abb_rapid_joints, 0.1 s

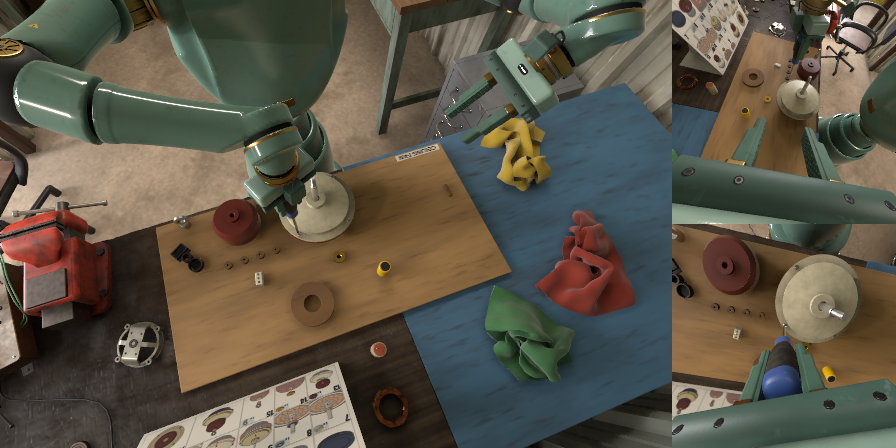R joints 118 21 -110 99 132 -89 75, 479 -69 225, 0 0 -100, -40 92 0, 29. L joints 84 57 -51 92 156 -109 -16, 501 237 359, -1 -71 -70, -100 1 0, 45. Torso joints 293. Base. Camera 770 -78 801, -36 13 -93, 34 94 0
T_ROB_R: MoveAbsJ [118.4,20.9,-110.5,98.6,132.2,-89.0,74.7], vmax, fine, tool0;
T_ROB_R: g_MoveTo 28.8;
T_ROB_L: MoveAbsJ [84.4,57.1,-51.1,92.1,155.5,-109.3,-15.7], vmax, fine, tool0;
T_ROB_L: g_MoveTo 45.3;
Set_torso [292.5];
Set_base [0.0,0.0,0.0];

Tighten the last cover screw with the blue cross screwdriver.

T_ROB_R: MoveAbsJ [113.5,22.4,-104.3,98.2,130.8,-95.4,47.9], vmax, fine, tool0;
T_ROB_R: g_MoveTo 18.9;
